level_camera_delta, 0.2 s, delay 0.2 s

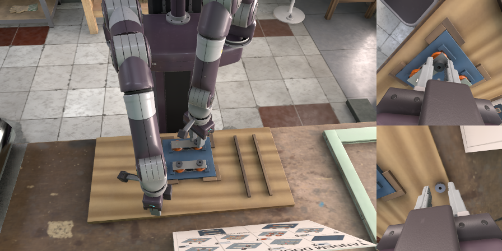R -68 850 363, 1 100 1, -10 1 -100, 36. L 55 836 591, 0 100 0, 69 0 -72, 26. Base. Camera 899, 2 79 62, 100 -3 0

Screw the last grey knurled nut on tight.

R500500500 L500501500500584500488 B500500500
